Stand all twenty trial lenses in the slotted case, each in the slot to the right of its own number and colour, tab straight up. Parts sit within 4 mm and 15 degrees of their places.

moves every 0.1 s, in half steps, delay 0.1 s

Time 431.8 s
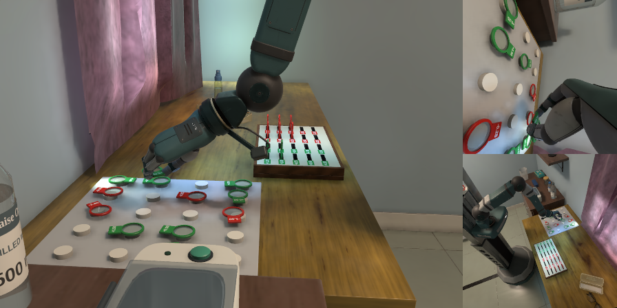C519 R469568430457575551419494441007t515533624i515565625m506544568e545450420

R556442551451548498500
R561464554448552499500m500500497
R562478556449552501500
R562488556450554504500i501491498m500501497
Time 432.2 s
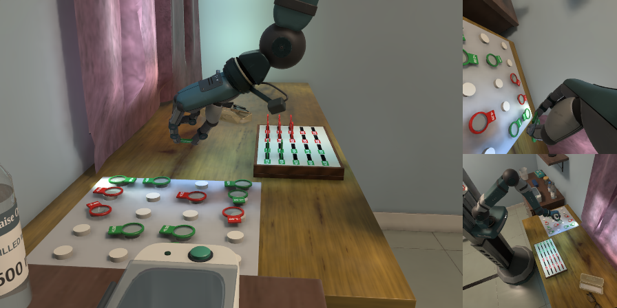C519 R482557439473590533405479478007t515532624i516564625m506544565e554433426

R562494556452554505500
R562498556454554506500
R563500555453556507500
R563500555455556508500
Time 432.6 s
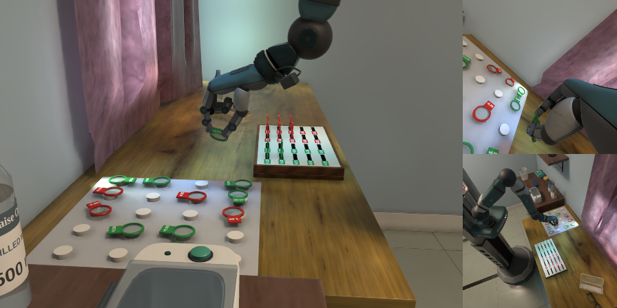C519 R496556450477597508407476526008t515532624i516565625m507545563e559428434

R563500555457556509500
R564502553456556511500
R565502551458558512500
R567502552459558513500
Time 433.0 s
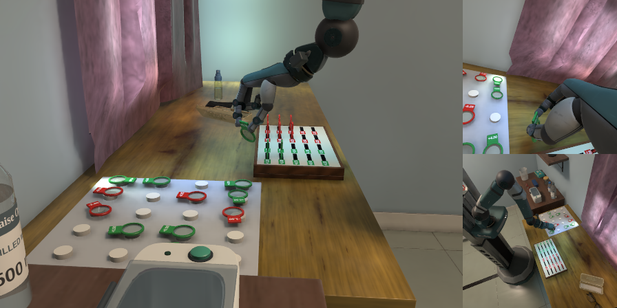C519 R509556460467593486430486570008t515532624i516565625m507545563e564426442

R567502552460558515500
R566504549460558515500
R567506547460560517500
R567508547463560519500
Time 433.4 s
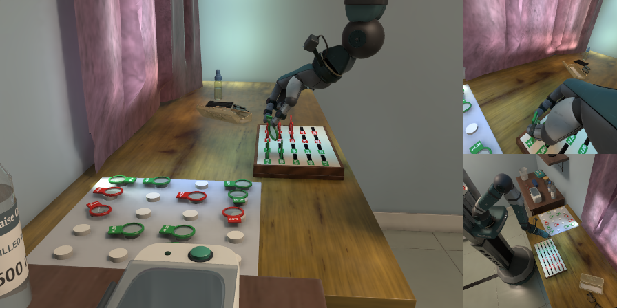C519 R523556469448582477468506595008t515532624i516565625m507545563e568426450

R565518546465558519500
R564532544465558519500
R547542532476542514500
R521546516491518505500
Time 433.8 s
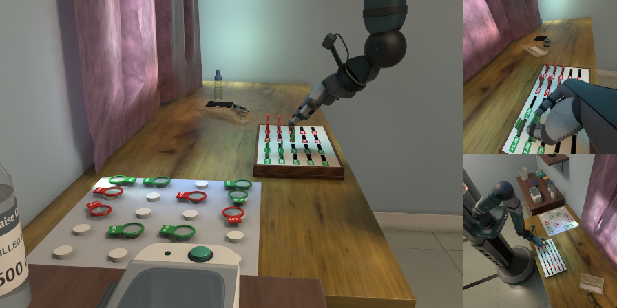C519 R536561478428567484507530595008t515532624i516565625m507545563e571430459

R506536505
hold
R502502501
R502500501500500500500
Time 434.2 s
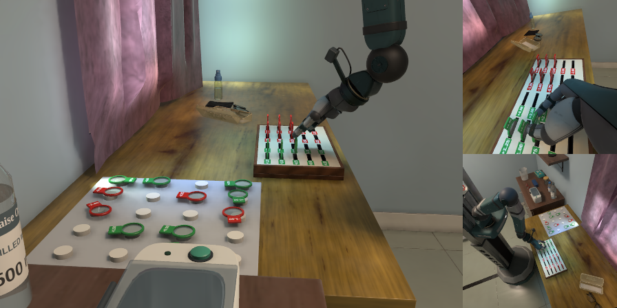C519 R537567480426566486511532594008t515532624i516565625m507545563e569437464

hold
R500504500498500499500
R500508500496502498500
R500516500
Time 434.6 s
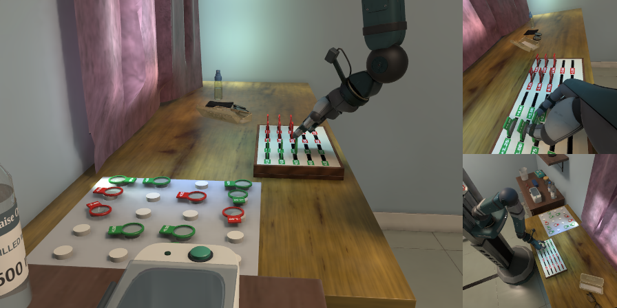C519 R537568480427566486511533594008t515532624i516565625m507545563e569438464

R500522500
R500522500
R500518500t501508498
R500510500t500504499i500496499
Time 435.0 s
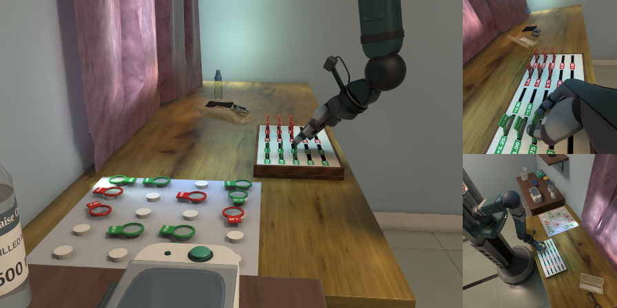C519 R537572479427567485512534593008t515532624i516565625m507545563e567442465

R500504500t500499500i500501500
Rt500498500i500503500
Rt500496500i500504500
hold
